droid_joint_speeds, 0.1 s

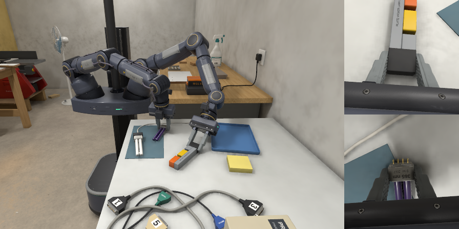R joints -54 92 -7 28 7 81 69, 385 325 18, -20 5 -98, 28 96 0, 36. L joints 58 46 23 79 27 39 74, 552 458 19, 61 -42 -67, -57 -82 0, 40. Torso joints 475. Camera 1281 384 479, -91 -2 -40, -2 100 1

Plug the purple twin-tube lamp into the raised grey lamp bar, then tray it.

[-0.07, -0.39, 0.00, 0.35, 0.01, 0.02, 0.11, 0.76, -0.03, -0.15, -0.01, 0.05, 0.01, 0.06, 0.08, 1.00, 0.001]
